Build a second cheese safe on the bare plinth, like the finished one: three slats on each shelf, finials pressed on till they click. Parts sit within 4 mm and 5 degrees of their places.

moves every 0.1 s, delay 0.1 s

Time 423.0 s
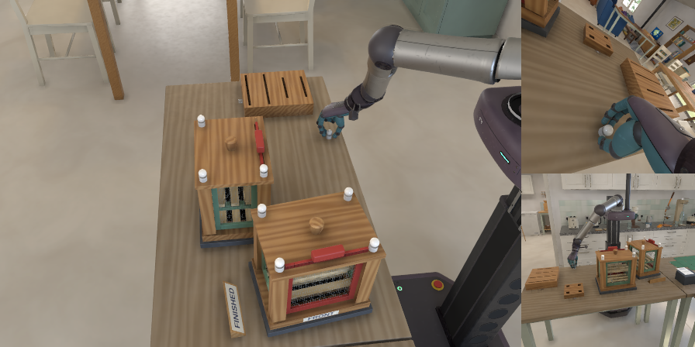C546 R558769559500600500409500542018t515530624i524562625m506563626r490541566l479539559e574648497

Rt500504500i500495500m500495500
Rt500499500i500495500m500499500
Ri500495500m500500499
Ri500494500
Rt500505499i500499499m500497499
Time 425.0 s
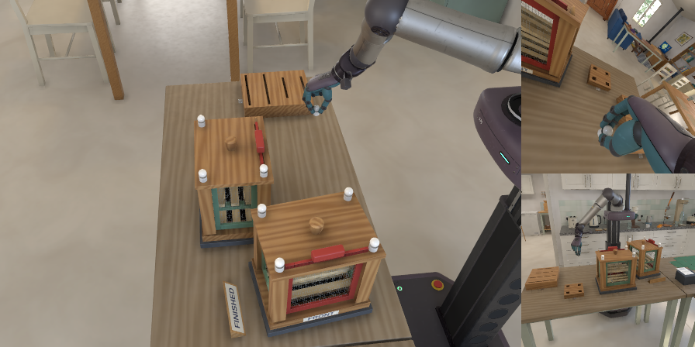C546 R539728543500600500404500527010t516533624i524555625m506559625r490542556l478542551e563613476

R462461466500491500500
R461462466500490500500
R460463465500490500500
R459464465500490500500
R459465464500490500500
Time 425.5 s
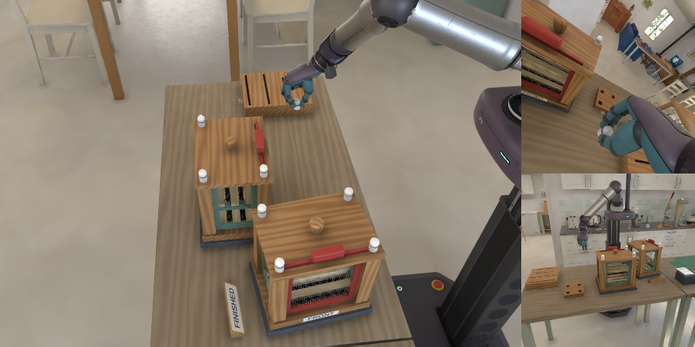C546 R521712529500600500401500513010t515532624i524555625m507559625r490543556l478542551e563601463

R459465464500490500500
R459466464499489500500e501490475
R459471464499489500500
R460479464500490500500
R467492470500492501500
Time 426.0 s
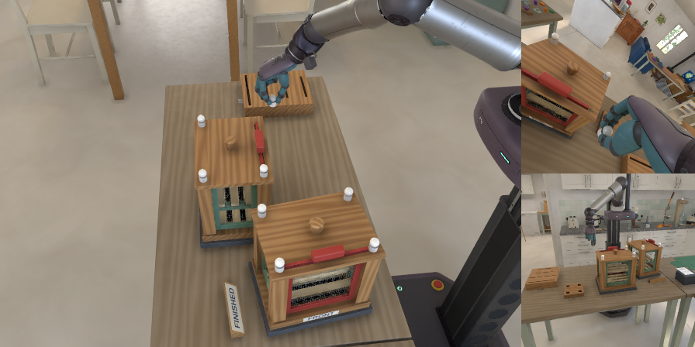C546 R502698513500600500400500497010t515532624i524555625m507559625r490543556l478542551e564597452

R479506480500495501500
R490514491
R497513497
R500508500
R501505500
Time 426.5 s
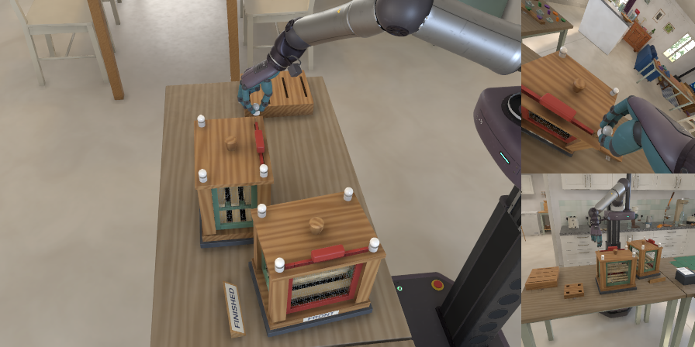C546 R494700507500600500400500491010t515532624i524555625m507559625r490543556l478542551e562600451

Rt501512497i499496499m499492497
R501501500
hold
hold
hold
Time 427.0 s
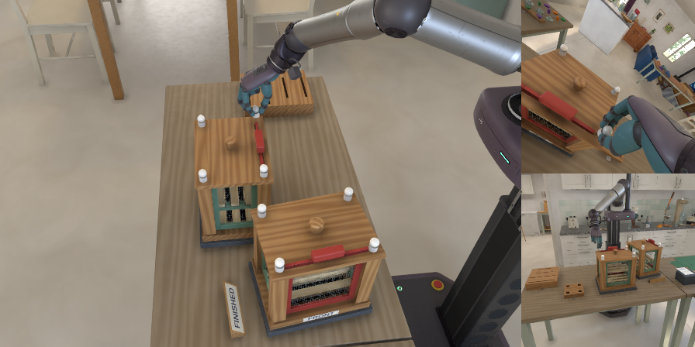C546 R494701507500600500400500491010t516533625i524556625m506559626r490543556l478542551e562601452

R502500499502499503500
R502500499504499505500
R502501498504500505500
R502502499
R502502500
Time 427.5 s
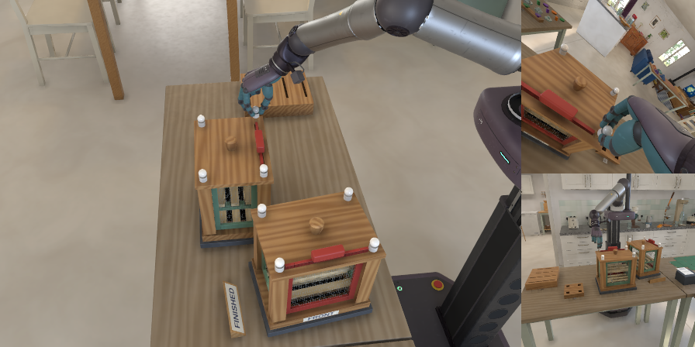C546 R494702506495600504401495491010t516533625i524556625m506559626r490543556l478542551e562600451

R502503501
R502504501
R501505500
R501506500
R501507500
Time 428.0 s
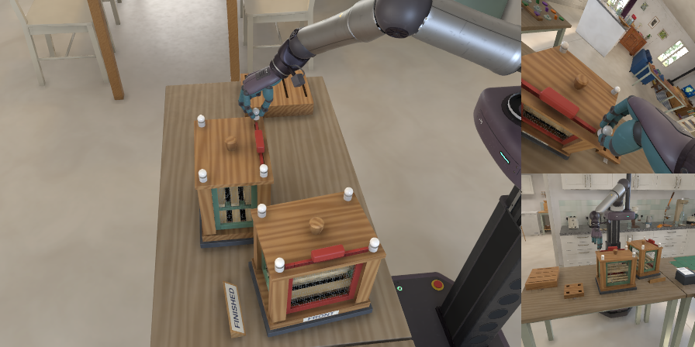C546 R494704506495600504401495491010t516533625i524556625m506559626r490543556l478542551e562601451

R501506500t500511496m500492495
R501505499
hold
hold
hold
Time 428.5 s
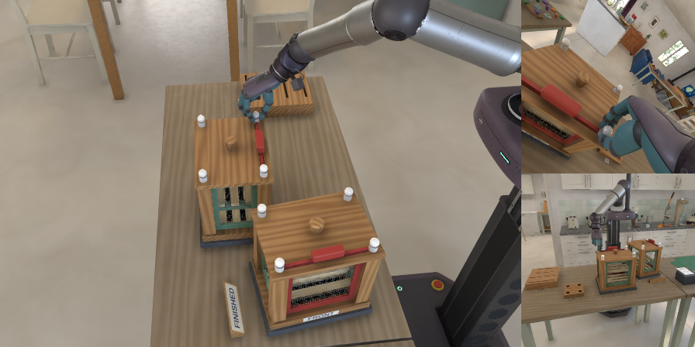C546 R494706506495600504401495491010t516532624i524556625m506559625r490543556l478542551e561602451

R502500500t500514496i499494498m499491496
R501501500t501522492i498491496m499487494r500500501l500500501
R501503500t501525491i497490496m499486494
R501505500m499486493
R502508500t502528489i497489495m499484492r500501499l501500500
R502511500t503531486i498486494m499483491
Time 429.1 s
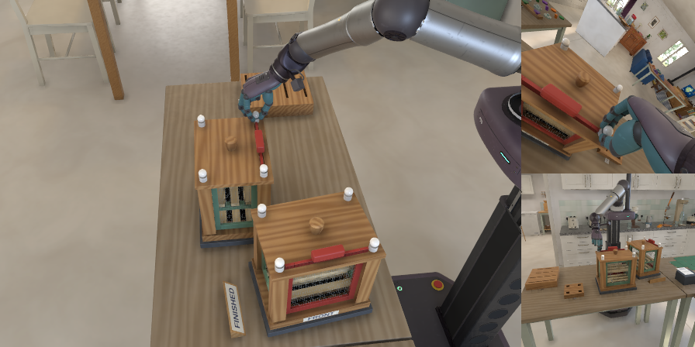C546 R494707506494600504401495491009t515533624i523555625m506559625r490543557l478542552e561603452

R502513500t504534484i497485493m499482490
R502515501
R502517500i496485493m499483492
R502518500i498484493
R503518501
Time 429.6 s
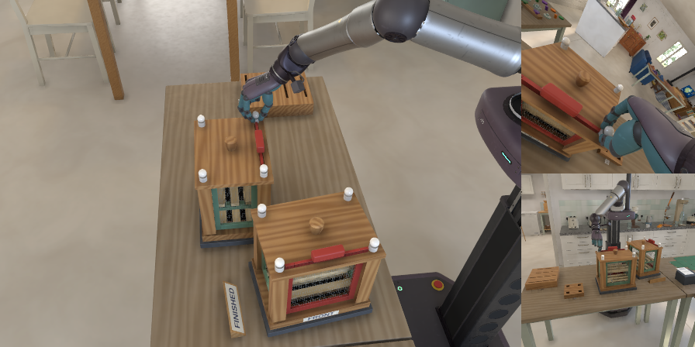C546 R494708506494600504401494491008t514533624i522553624m506559624r490543556l478542551e561604452

hold
R503516501500500499500
hold
hold
hold
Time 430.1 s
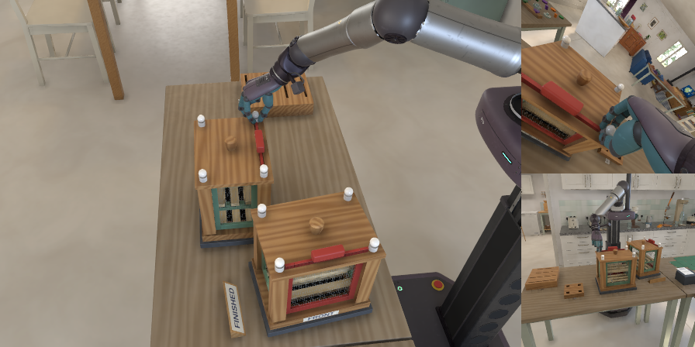C546 R494708506494600504401494491006t516534624i524553624m502558624r490543556l478542551e561605452

R502511500t501518494i498493497m502492496
R502506500t499500500i500499500m500499500
R502501500t500498500i500502500m499502500
R502497500t500496500i500504500m499504500
R502495500t499494500i500510500m500506500r500499502l500499501
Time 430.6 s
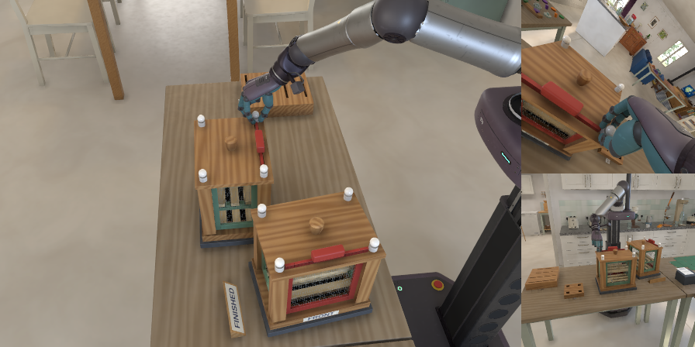C546 R494708506495600504401495491010t516532624i525555625m502560625r490543556l478542551e561604452

R502493500i500511500m502507500r500500504l500498505
R502492500t499498501i499508501m503503501r500499504l500499503
R502494500m503501501r500497504l501498504
R501495500m503499501r500497504l501498503
R501495500m502500500r500499504
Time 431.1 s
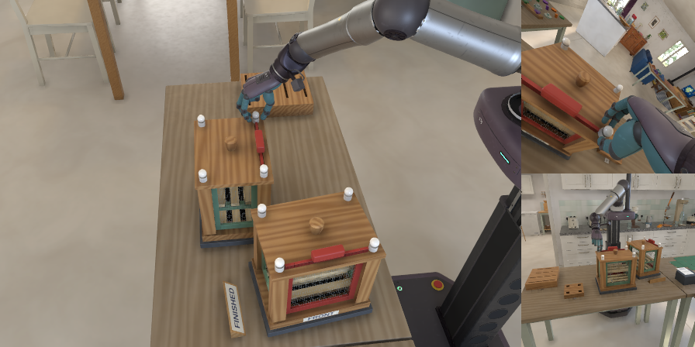C546 R494706506495600504401495491023t516527625i524566625m505566625r490541561l478539556e562602451

Rr500501503l500500502
R501497500r500500502
Rr500500502l500500501
Rl500500501
hold
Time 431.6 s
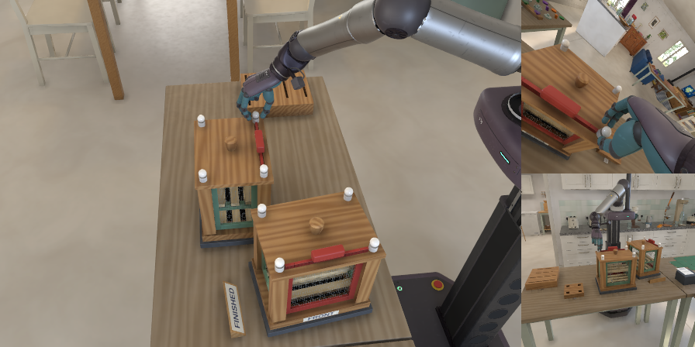C546 R494705506495600504401495491023t516528625i524566625m506566625r490540566l478539559e562601451

Rt499506500i500495500m500495500
hold
Rt500506500i500495500m500495500
Rt500500499i500495500m500499500
Rt500500499i500495500
Ri500495500m500500499
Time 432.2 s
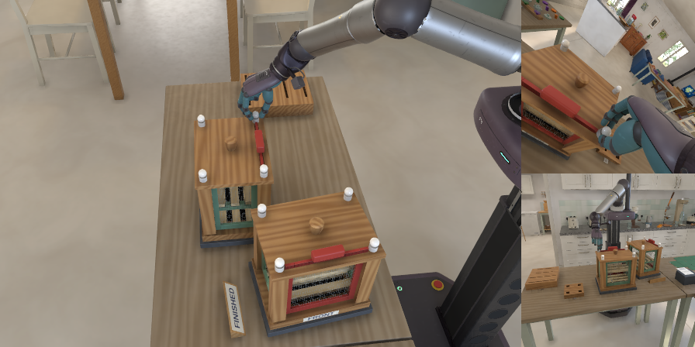C546 R494705506495600504401495491015t515530625i524559626m506562626r490540566l478539559e562601451

Ri500494500
Rt500503499i500500499m500498499
Rr500500499
R502498500l501501499
R502497500t500502500
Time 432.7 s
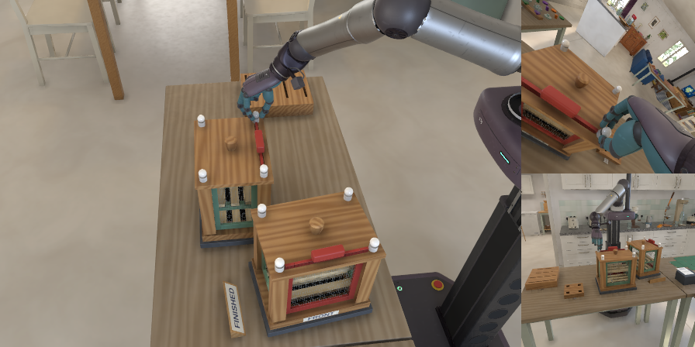C546 R494705506495600504401495491014t515530624i524557625m506562625r490540565l478539559e562601451

R501495500i500499500r500500499
R501494500
R501494500
hold
R502498500m500499500
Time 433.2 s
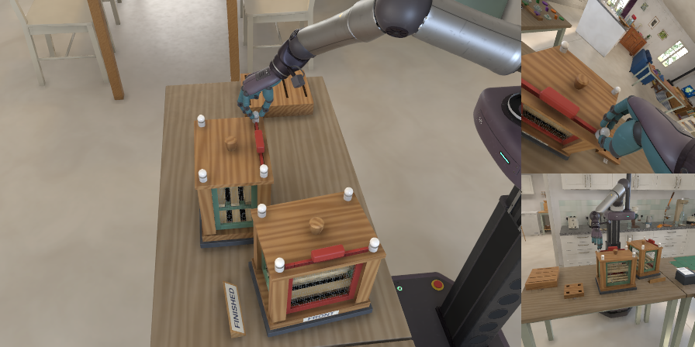C546 R494703506494600504401495491013t515531625i524557625m506561625r490540565l479540558e562600451

R501499500
R501499500m500499500
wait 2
R501499500t500499500i500503501m500502500
R501498500t500489501i500515502m500513501r500500501
R501497500t500477501i500527501m500524501l500499501
R501496500t500475500i499522500m500525500
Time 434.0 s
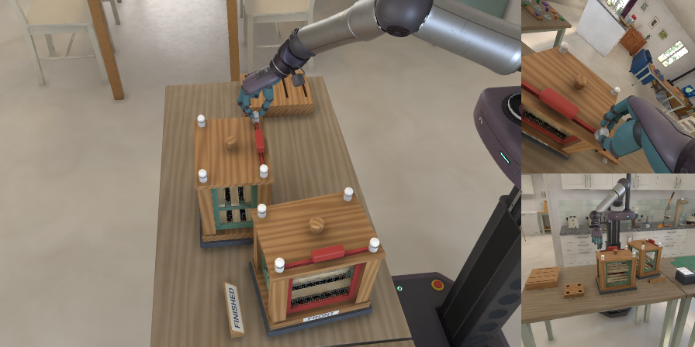C546 R494703506495600504401495491026t515526625i524566627m506568626r490540565l479540558e562600451

R502491500t500483499i500518498r500500501
R502483500
R502469500
R502458499i500502500m500501500
R508449497
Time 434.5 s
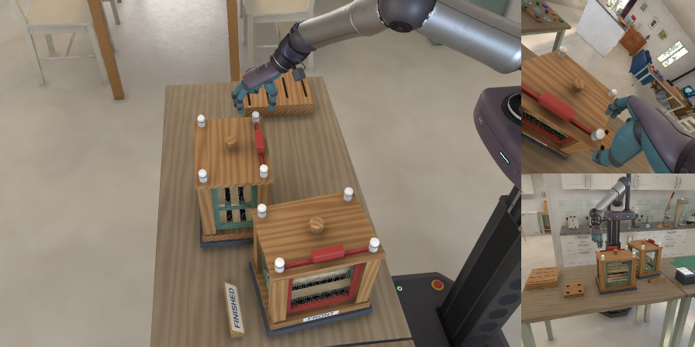C546 R495696507495600504401495491069t515505624i524589625m506589625r490540566l479539559e565594449

R515447494
R520450493
R522457491e519471484
R519468493
R515478494
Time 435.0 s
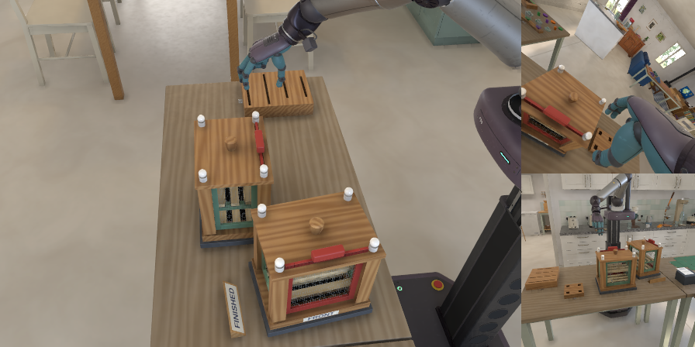C546 R501675504494600504401495491070t515504624i524589625m506589625r490540566l479539559e573580443

R509488497
hold
hold
hold
hold
hold
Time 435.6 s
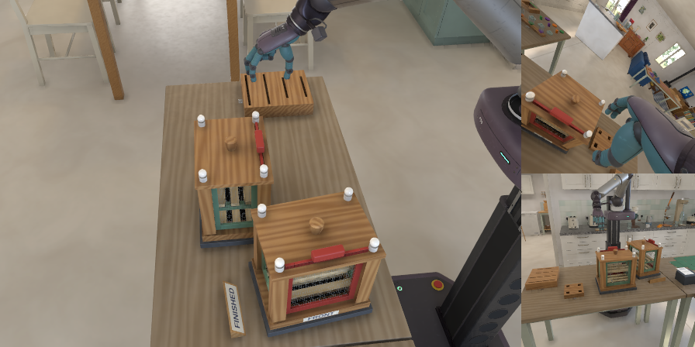C546 R504671503495600504401495491070t515504624i524589625m506589625r490540566l479539559e575578442

R501499501
hold
hold
R502500501
hold
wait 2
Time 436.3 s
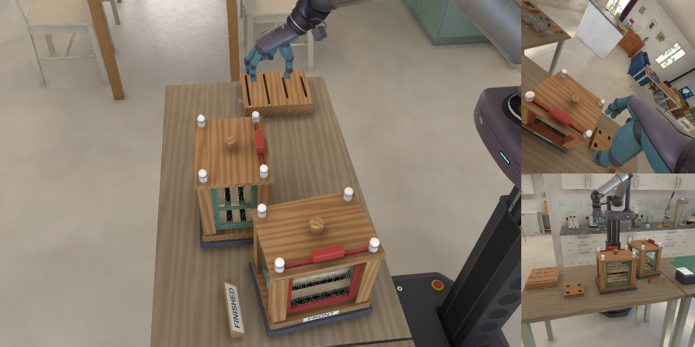C546 R504671503495600504401495491070t515504624i524589625m506589625r490540566l479539559e575578442

R501499500
hold
hold
hold
hold
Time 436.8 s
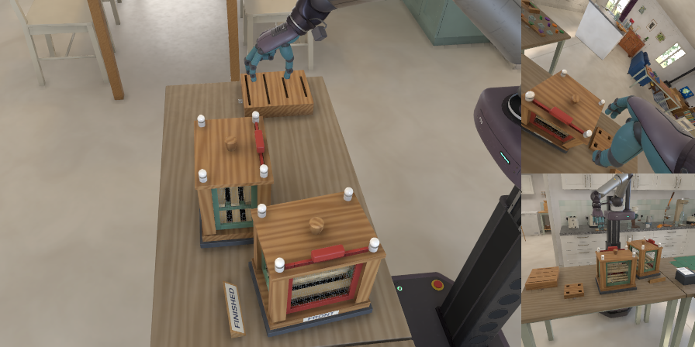C546 R504671503495600504401495491070t515504624i524589625m506589625r490540566l479539559e575578442

done
